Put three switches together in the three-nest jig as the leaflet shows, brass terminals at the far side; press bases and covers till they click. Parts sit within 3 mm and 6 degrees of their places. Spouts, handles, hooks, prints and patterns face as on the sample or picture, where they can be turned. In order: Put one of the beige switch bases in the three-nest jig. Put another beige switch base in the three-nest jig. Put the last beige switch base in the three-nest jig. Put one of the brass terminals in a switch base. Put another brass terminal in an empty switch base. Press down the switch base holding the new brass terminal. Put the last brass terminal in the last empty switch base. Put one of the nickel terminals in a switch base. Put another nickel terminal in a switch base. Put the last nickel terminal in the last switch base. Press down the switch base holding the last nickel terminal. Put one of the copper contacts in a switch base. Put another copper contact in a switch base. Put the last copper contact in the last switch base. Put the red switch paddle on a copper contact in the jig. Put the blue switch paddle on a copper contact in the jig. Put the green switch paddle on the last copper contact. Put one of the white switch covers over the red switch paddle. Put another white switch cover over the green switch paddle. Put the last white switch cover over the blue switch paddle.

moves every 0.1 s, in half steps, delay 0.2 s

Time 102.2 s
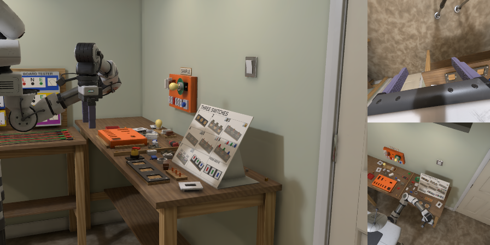C510 R423557575501600500462500592110e425526662

hold
B503502503
B510509512
B521518525
B531527537
B539534547
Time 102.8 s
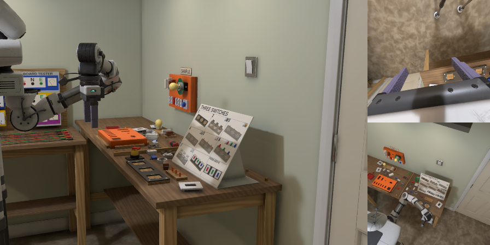C510 R428557587501600500458500591110e425526670

B544539553
B547542557
B547542558
B545540555
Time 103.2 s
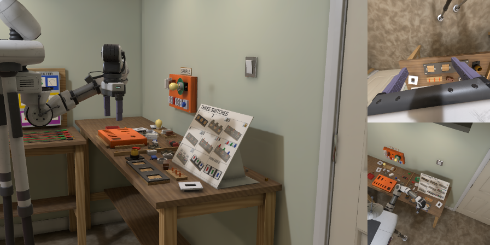C510 R440557625501600500446500584110e426526710

B540536549
B533529540
B524521530
B514512517
